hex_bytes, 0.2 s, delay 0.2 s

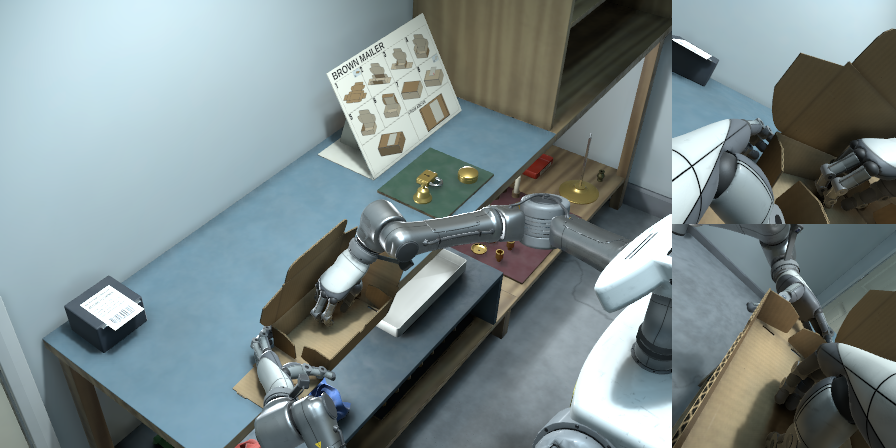R -27 1270 1225, -14 98 14, -75 -1 -66, 32, tips 15 28 134, 24 74 134, 7 77 135, -11 44 70. L -94 1260 1114, 55 34 76, 79 9 -61, 104, tips 7 30 122, 25 -133 120, 6 -131 122, -11 -128 122. Base. Camera 1289, -1 64 77, 100 2 0

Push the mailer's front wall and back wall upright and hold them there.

800800800800800800A5880080080080080080080080080080080080080380380F81C8027FC0007FE8108058007F47F880080480C8007F37EE800800800
